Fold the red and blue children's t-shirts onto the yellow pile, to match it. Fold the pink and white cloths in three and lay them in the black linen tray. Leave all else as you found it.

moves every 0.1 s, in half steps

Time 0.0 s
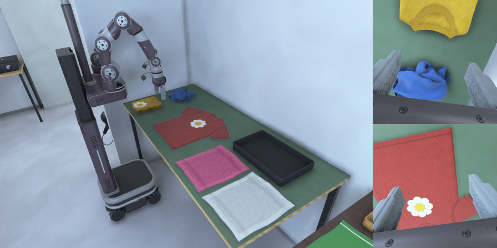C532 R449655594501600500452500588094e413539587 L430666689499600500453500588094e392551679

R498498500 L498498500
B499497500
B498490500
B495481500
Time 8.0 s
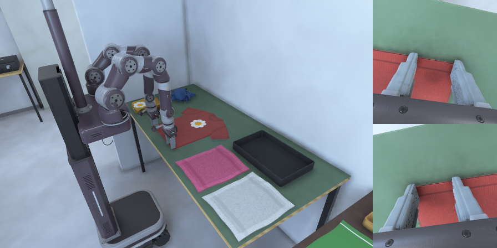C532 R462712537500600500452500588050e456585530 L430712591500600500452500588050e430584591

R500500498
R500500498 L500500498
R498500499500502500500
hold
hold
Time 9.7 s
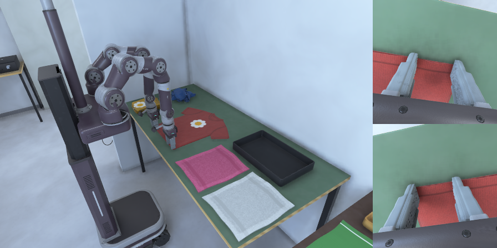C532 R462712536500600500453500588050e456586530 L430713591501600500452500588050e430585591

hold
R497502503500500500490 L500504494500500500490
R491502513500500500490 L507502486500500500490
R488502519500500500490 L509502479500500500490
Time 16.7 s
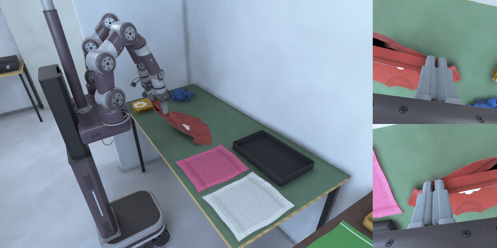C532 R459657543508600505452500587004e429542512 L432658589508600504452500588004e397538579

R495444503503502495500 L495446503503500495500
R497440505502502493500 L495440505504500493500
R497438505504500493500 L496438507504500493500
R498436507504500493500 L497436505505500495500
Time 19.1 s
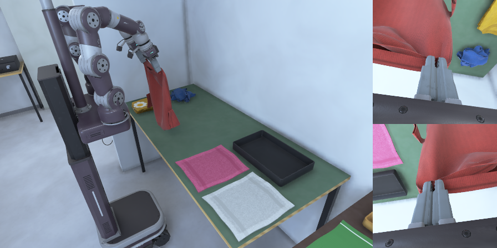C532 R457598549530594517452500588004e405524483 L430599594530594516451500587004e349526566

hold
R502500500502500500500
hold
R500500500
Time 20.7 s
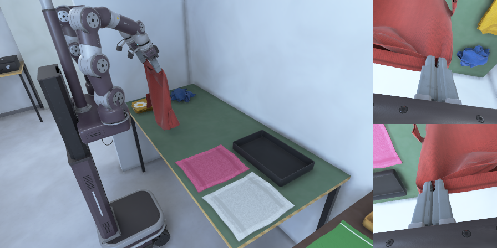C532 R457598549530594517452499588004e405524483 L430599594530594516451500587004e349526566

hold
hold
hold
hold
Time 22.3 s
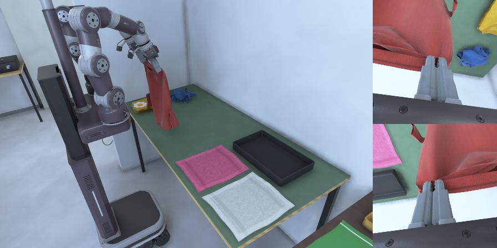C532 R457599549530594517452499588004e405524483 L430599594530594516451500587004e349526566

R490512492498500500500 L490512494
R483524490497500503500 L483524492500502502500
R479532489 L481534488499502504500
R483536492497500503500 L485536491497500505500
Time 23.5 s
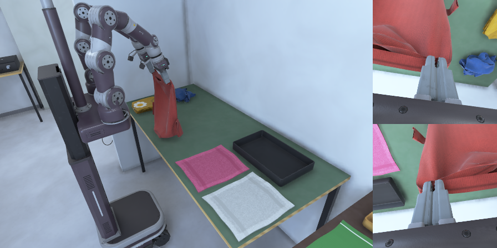C532 R467617554524596513452501588004e417525499 L440618600525596514452500588004e370524573

R535532518500500500500 L533532518499500502500
R533534516500500502500 L533534516
R533534516500500502500 L533534516
R533534516499500502500 L533534518500500500500
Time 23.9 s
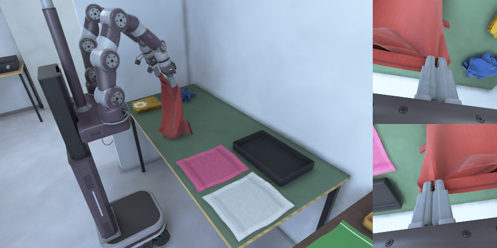C532 R475626558523597512452500588004e425529507 L448626604523596513452500588004e382527577

R531534517 L531534517499500502500
R531534517499500502500 L531532517499500502500
R531532517 L531532517499500502500
R531532517499502502500 L531534517499500502500
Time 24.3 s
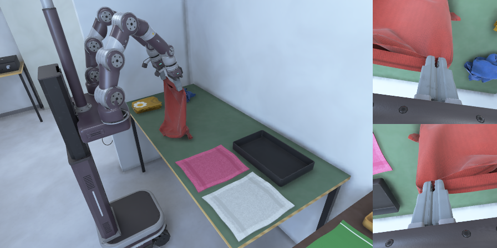C532 R482633563520597511452500588004e433534515 L455634608520597511452500588004e393531582

R531534515499500502500 L531534517499500502500
R531534515499500502500 L531534517499500502500
R531534517499500502500 L531534515499500502500
R531534517499500502500 L531534515499500502500
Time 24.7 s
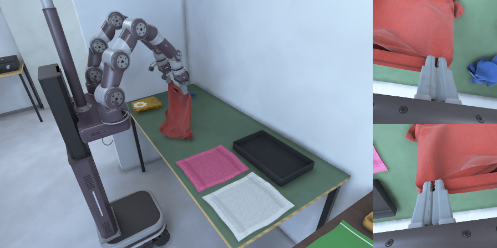C532 R490641567518598509452501588004e441541522 L463642612518598509452500588004e403538587

R531534515499500502500 L531534517499500502500
R531536515499500502500 L531534517499500502500
R531536515499500502500 L531534517499500502500
R529534515499500502500 L529534515499500504500
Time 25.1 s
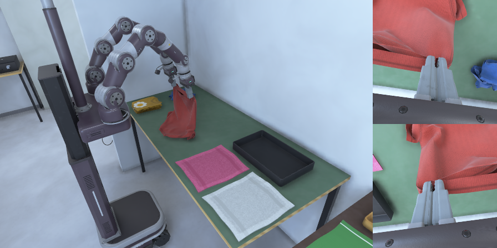C532 R497650570515599507452501588004e449549527 L470650616515599508452500588004e413546591

R529534515499500502500 L529534515
R527532516500500502500 L526532514500500502500
R521526511500500502500 L521526511499500502500
R516518506 L517518508
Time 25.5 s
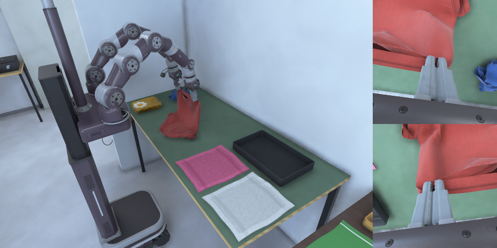C532 R503657574512599506452500588004e454558531 L476657619512599507452500588004e419554594

R509510504500500500500 L509510504
hold
hold
hold
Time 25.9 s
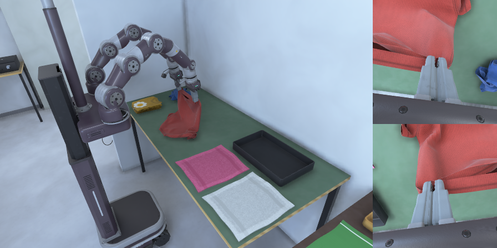C532 R503658574512599506452500588004e456559532 L477658620512599507452500588004e421555595

hold
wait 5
R497496497 L497498497
L495498497 B501500500
R495498495 L493496496 B502501500
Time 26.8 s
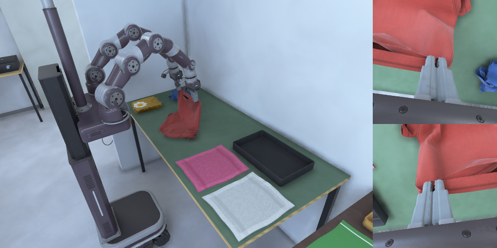C532 R503657574512599506452500588004e456559532 L476658620512599507452500588004e421555595

R492500494 L493498496 B503501500
R490498494 L492498494 B505501500
R490498492 L489498490 B506501500
R489498490 L489498490 B507501500
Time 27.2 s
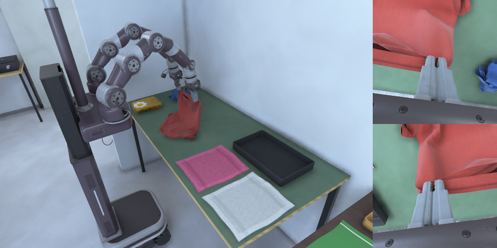C532 R503657574513599506452500588004e456558533 L476658620512599507452500588004e421554596

R484498487 L487498489 B507501500
R484498487 L484498487 B508501500
R482498486 L482498486 B509502500
R482498484 L482498486 B511502500
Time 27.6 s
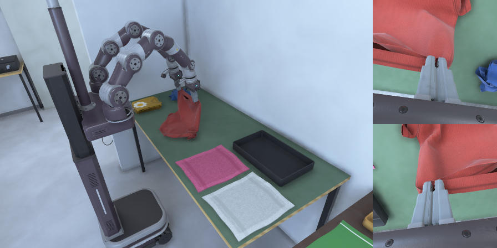C532 R503657574513599506452500588004e458555534 L476658619513599507452500588004e423552596

R480498485 L480498485 B512502500
R480498485 L479500483 B512502500
R479498483 L479498483 B513502500
R474498480 L477498481 B514502500
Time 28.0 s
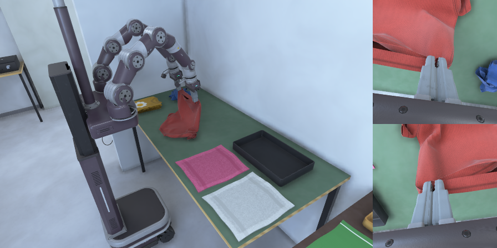C532 R503657574513599506452500588004e460552535 L476658619513599507452500588004e425550598

R474498480 L476498479 B514503501
R476498479 L474498480 B514503501
R472498480 L474498480 B515502500
R472498478 L472500478498502500500 B516502500
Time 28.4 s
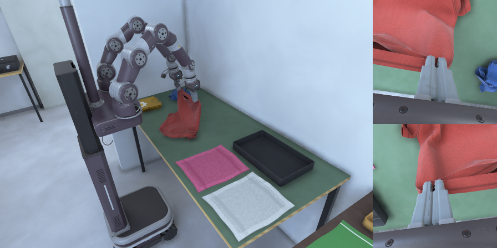C532 R503657574513599506452501588004e462549537 L476658619513599507452500588004e427547600

R474498478 L474500478 B516503500
R472498478 L474498478 B516503500
R470498479 L472498478 B517503500
R471498476 L471498476 B517503500
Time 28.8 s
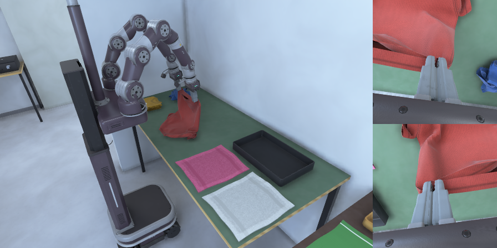C532 R503657574513599506452500588004e465546539 L476658619513599506453500588004e430544602

R471500476 L471498476 B517503500
R471498476 L471498476 B516503500
R472496478500502500500 L472498478 B516503500
R471498476 L472498478 B516503500
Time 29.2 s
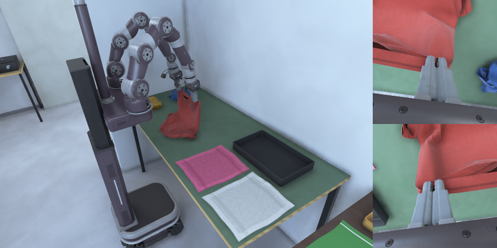C532 R503657573513599506453500588004e467543541 L476658619512599506453500588004e433542604

R472498478 L474498478 B517503500
R474498480 L474500478 B516502500
R474500480 L474500480 B515502501
R474500478 L474498480 B515503501
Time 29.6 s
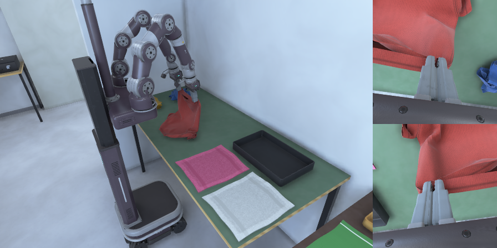C532 R503658573513599506453500588004e470541544 L476658619512599506453500588004e436540606

R474498480 L474498480 B515503500
R475498482 L477500481 B514502500
R477498483 L479500481 B513502500
R479498483 L479498481 B512502500
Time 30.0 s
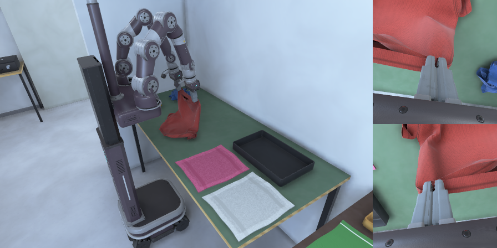C532 R503657573513599506453500588004e473539545 L476658619512599507453500588004e439539608

R479498483 L480498485 B511502500
R480498486 L480498485 B511502500
R483498488 L482498486 B510502500
R484498487 L485500489 B509502500
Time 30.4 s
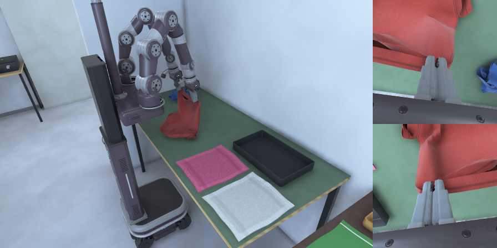C532 R503657573513599506453500588004e474538547 L476658619512599507453500588004e440538609

R484500487 L487500489 B508501500
R487498491 L487498489 B507501500
R489498490 L489498490 B506501500
R490498492 L490498492 B505501500
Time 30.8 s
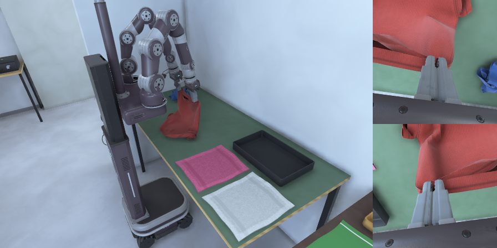C532 R503657573513599506453500588004e475538548 L476658619512599507453500588004e441537610

R493498496 L490498494 B504500500
R495498497
R497500497 L497500497 B501500500
hold
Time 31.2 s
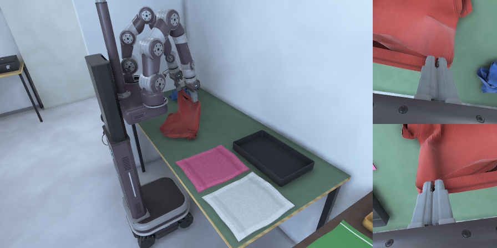C532 R503657573513599506453500588004e476537548 L476658619512599506453500588004e442537610

R498498499 L498498499
hold
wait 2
R502502501 L502502501
R507506504 L507506504
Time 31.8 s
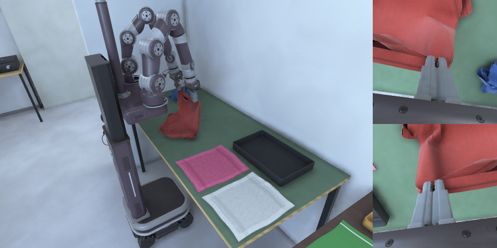C532 R503658573513599506453500588004e476538548 L476658619512599507453500588004e442537610

R517514508499500502500 L517514508499500502500
R524520513497500505500 L524520513497500505500
R531526517497500505500 L531526517497500505500
R533530518497500505500 L536528520497500505500
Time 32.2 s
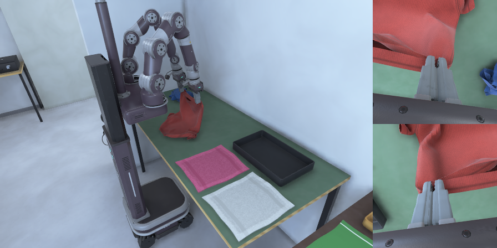C532 R508662576510599504453501588004e483542553 L482663621509599505453500588004e450541613

R533530518497500505500 L534530520497500505500
R533528518499498504500 L532530519499500504500
R533528518499498504500 L532528519499500504500
R533530516497500505500 L533528518497498505500
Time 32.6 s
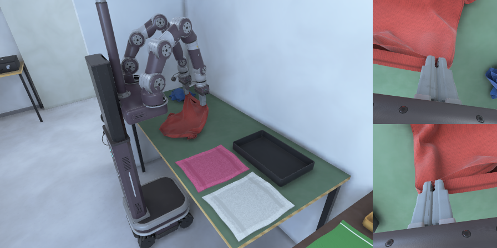C532 R516669580505600502452500588004e491549558 L489670626505600503453500588004e458549617

R533530516497500505500 L535530518497498505500
R535530518499500504500 L533532518497500505500
R535530518499500504500 L534530520
R533530518499500504500 L534530520499500502500
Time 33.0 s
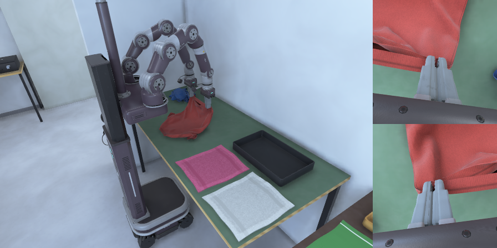C532 R524676584500600500452500588004e498558562 L497677630501600500452500588004e466557621

R532530519499500502500 L533530518499500502500
R533532518499500502500 L533530518499500502500
R535532518 L533530518
R533532518500500500500 L533532518500500500500
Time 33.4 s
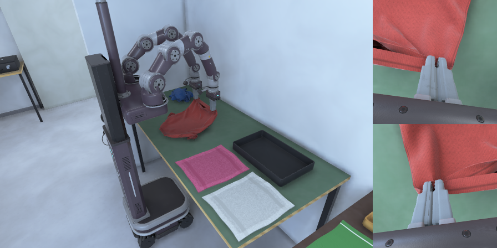C532 R532684589498600499452500588004e504568565 L505684635498600499452500588004e472567624

R533530518498500500500 L533530518500500502500
R533530518499500502500 L533530518499500502500
R533532518 L533532518
R533534518500500500500 L533532518500500500500
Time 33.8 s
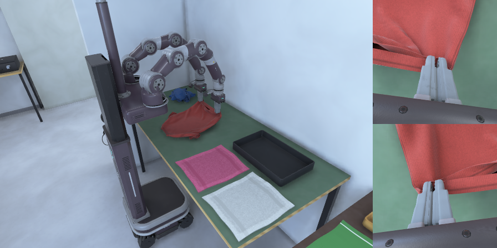C532 R540691593496600498452500588004e509579567 L513692639496600498452500588004e476578627

R533534516500500500500 L532532519500500500500
R533532518500500500500 L532532519
R533532518 L533534518
R533534516 L531534517
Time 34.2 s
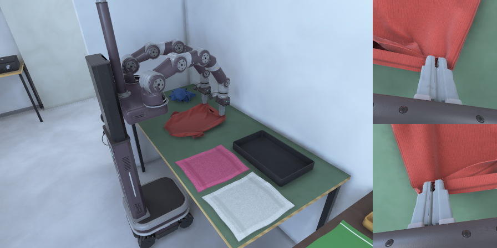C532 R547699597495600497452500588004e512591569 L521700643495600497452500588004e479590629

R529532515 L529530515
R524526513 L524524513
R517516508 L517516508
R507510504 L510510506
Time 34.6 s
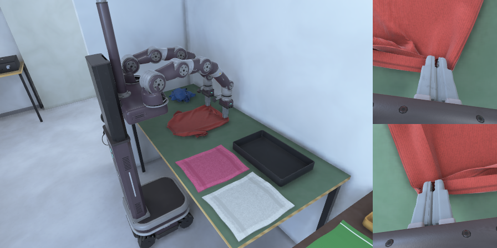C532 R553705600495600497452500588004e514602569 L526705646495600497452500588004e481600631

R502504501
hold
hold
hold
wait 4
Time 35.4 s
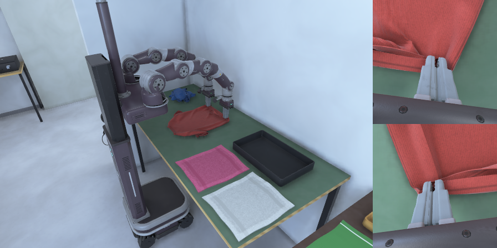C532 R554706601495600497452500588004e514604569 L527706646496600497452500588004e481601631

R499498496500500500540 L497500503500500502540
R502500493500500500540 L496500507500500502540
R507500488500500500540 L495500514500500500529
R513498486500500500511 L496500517
